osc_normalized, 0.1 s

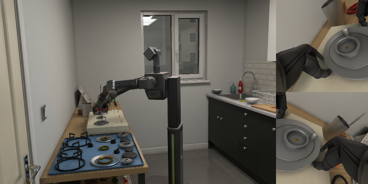R 656 -78 88, 0 7 -100, 100 -1 0, 24, tips 17 14 104, 14 64 105, 5 36 63, -8 34 55, -18 33 50. L 659 87 87, 0 -6 -100, -100 1 0, 23, tips 16 -14 104, 13 -64 105, 5 -37 63, -8 -34 56, -18 -33 50. Base. Camera -541 2077 609, 35 -93 -14, -94 -35 -3

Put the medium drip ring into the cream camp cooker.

[0.001, -0.010, 0.006, 0.000, 0.000, 0.000, 0.42, -0.019, -0.002, 0.002, 0.000, 0.000, 0.000, 0.000, 0.000, 0.000, 0.000, 0.000, 0.000, 0.000, 0.000, 0.000, -0.002, 0.009, 0.008, 0.000, 0.000, 0.000, 0.42, -0.014, 0.008, 0.001, -0.005, -0.013, 0.001, 0.000, 0.000, 0.000, 0.000, 0.000, 0.000, 0.000, 0.000, 0.000, 0.000, 0.000, 0.000]
